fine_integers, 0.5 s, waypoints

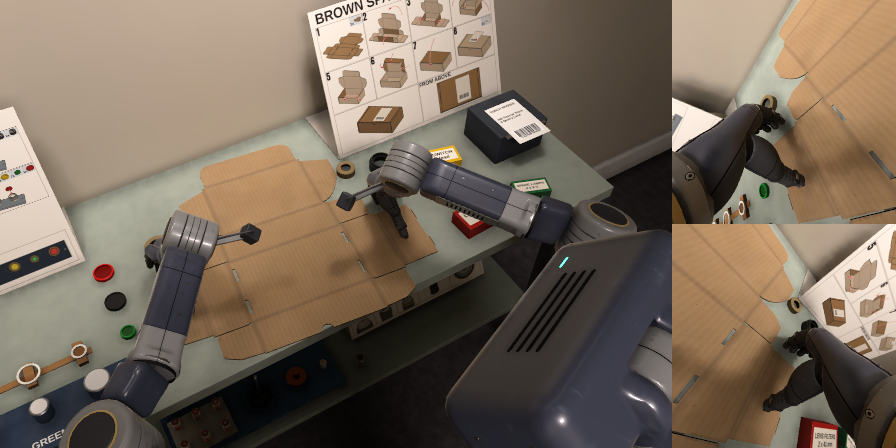R 626 -223 825, -13 -19 -97, 98 -14 -10, 89, tips 15 -5 125, 21 98 125, 4 98 125, -12 99 122, -28 99 105. L 671 175 825, -8 22 -97, -99 9 10, 88, tips 15 4 125, 21 -99 125, 4 -98 125, -12 -99 122, -28 -99 105. Base. Camera -47 258 1758, 57 -31 -76, -50 -87 -2
62640,-22340,82481,22990,20235,-3501,8864,1509,-526,12471,2103,9831,12511,406,9845,12527,-1238,9918,12162,-2824,9912,10512,67118,17546,82469,-20361,22535,3322,8774,1512,442,12479,2101,-9852,12523,410,-9812,12524,-1241,-9896,12159,-2821,-9912,10512,0,0,0

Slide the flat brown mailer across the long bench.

62507,-22314,81646,22984,20232,-3492,8879,1516,-524,12473,2097,9837,12508,402,9840,12527,-1242,9898,12165,-2816,9999,10504,66963,17624,81642,-20354,22532,3316,8788,1527,474,12474,2096,-9810,12507,408,-9832,12524,-1246,-9876,12162,-2815,-9999,10504,-1,-4,4
